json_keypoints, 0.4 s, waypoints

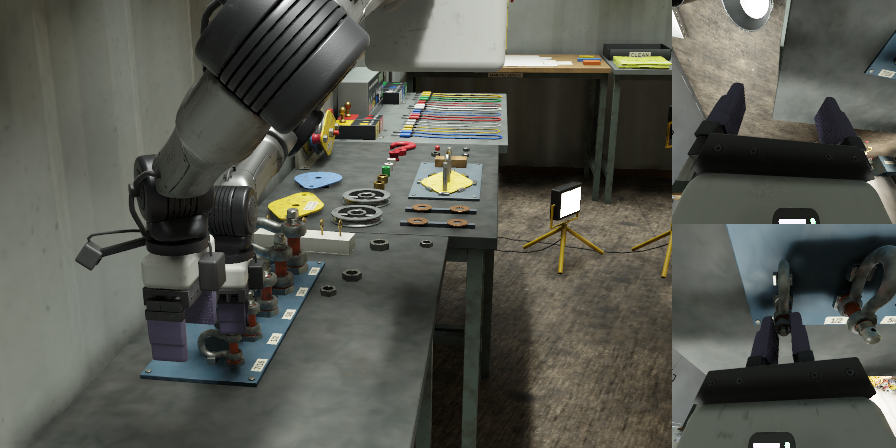R 293 115 77, 0 1 -100, 16 -99 -1, 18. L 260 386 189, 0 -1 -100, 0 -100 1, 87. Base. Camera -77 1221 597, 18 -94 -31, -98 -18 -2
{"right": {"points": [292.5, 113.7, 196.7, 289.4, 133.6, 76.9, 295.6, 95.8, 76.6]}, "left": {"points": [260.2, 387.1, 309.2, 260.1, 332.7, 189.6, 260.5, 439.9, 188.9]}, "base": [0.0, 0.0, 0.000]}

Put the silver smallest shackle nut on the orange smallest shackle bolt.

{"right": {"points": [292.2, 114.2, 195.7, 294.8, 124.1, 75.7, 290.3, 104.5, 75.6]}, "left": {"points": [260.2, 386.6, 309.4, 260.1, 332.1, 189.7, 260.5, 439.3, 189.0]}, "base": [0.0, -0.3, 0.000]}
